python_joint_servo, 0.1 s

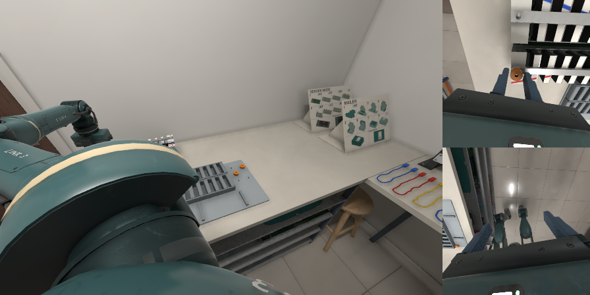R joints 114 37 -90 107 -68 98 -108, 398 -124 313, 0 0 -100, 0 -100 0, 110. L joints 85 131 -97 65 -83 82 -3, -36 758 137, 0 0 -100, 90 -44 0, 31. Torso joints 395. Base. Head 54 36. Camera 81 71 539, 48 65 -59, 81 -59 0
right.servo_j([1.981, 0.646, -1.573, 1.876, -1.182, 1.702, -1.886])
right.gripper.move(0.110)
left.servo_j([1.484, 2.279, -1.687, 1.129, -1.441, 1.431, -0.046])
left.gripper.move(0.031)
torso.move(0.395)
base.move(0.000, 0.000, 0.000)
head.move(0.942, 0.628)

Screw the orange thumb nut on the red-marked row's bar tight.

right.servo_j([1.983, 0.646, -1.572, 1.874, -1.180, 1.705, -1.887])
left.servo_j([1.474, 2.280, -1.687, 1.131, -1.432, 1.426, 0.415])
torso.move(0.394)
head.move(0.939, 0.628)
